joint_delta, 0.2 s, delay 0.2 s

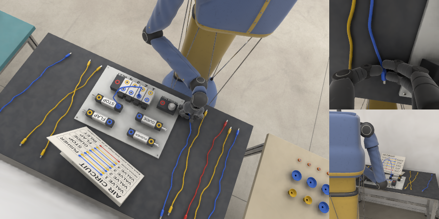R joints -6 18 -34 120 38 -109 103, 466 -126 5, -1 0 -100, -22 -97 0, 3, tips 0 -15 157, 15 5 159, -15 15 159. Torso joints 921. Base. Camera 882 -366 1251, -33 7 -94, -8 99 10

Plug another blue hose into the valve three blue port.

R526518500535490465524497t500507497i500492497m500493497 B500500500
